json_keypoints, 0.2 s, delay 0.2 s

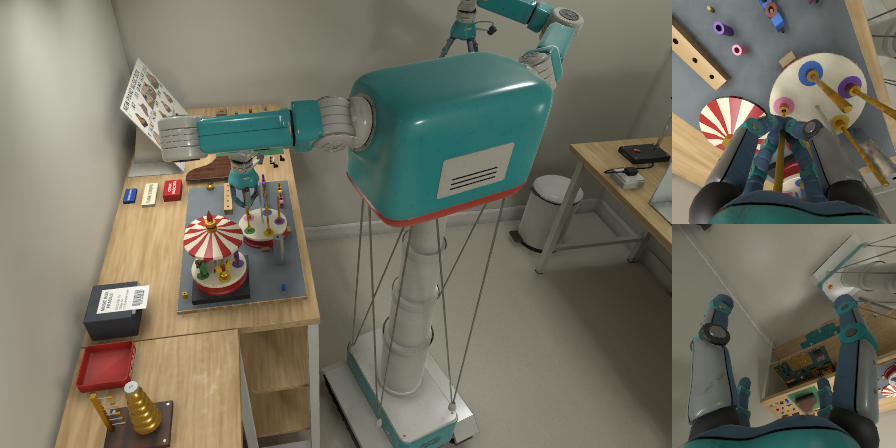R 447 -370 381, 0 0 -100, 0 100 0, 126, tips 0 -73 123, 72 0 123, 0 72 123, -72 0 123. L 324 417 113, 0 0 -100, -11 -99 0, 1, tips 0 5 123, 7 0 123, 0 -9 123, -7 0 123. Base. Camera -811 673 1010, 68 -33 -65, -42 -91 2
{"right": {"points": [447.1, -370.5, 500.5, 446.7, -443.5, 380.5, 446.8, -297.4, 380.6], "thumb": [0.0, -72.6, 123.2], "index": [72.4, 0.0, 123.3], "middle": [0.0, 72.4, 123.3], "ring": [-72.4, 0.0, 123.3]}, "left": {"points": [324.6, 417.7, 232.8, 323.1, 407.1, 112.8, 325.4, 427.9, 112.8], "thumb": [0.0, 5.1, 123.5], "index": [7.0, 0.0, 122.9], "middle": [0.0, -9.1, 123.3], "ring": [-7.2, 0.0, 123.0]}, "base": [0.0, 0.0, 0.000]}

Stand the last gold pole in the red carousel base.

{"right": {"points": [447.1, -370.6, 500.5, 446.8, -443.6, 380.5, 446.8, -297.5, 380.6], "middle": [0.0, 72.3, 123.3]}, "left": {"points": [324.3, 418.1, 224.4, 322.9, 408.0, 104.4, 325.0, 427.9, 104.4], "thumb": [0.0, -4.3, 118.3], "index": [-3.9, -1.5, 116.9], "middle": [0.0, 4.1, 115.9], "ring": [4.9, -1.0, 115.5]}}
